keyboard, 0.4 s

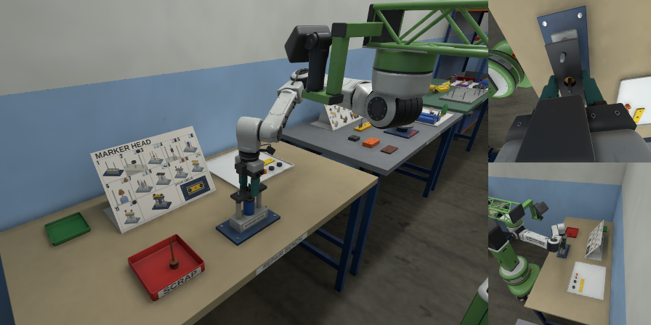R 17 536 847, 0 100 0, -67 0 74, 46. Base. Camera 1484, 0 45 89, 100 0 0

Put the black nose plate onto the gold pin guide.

> d1 f8 x10
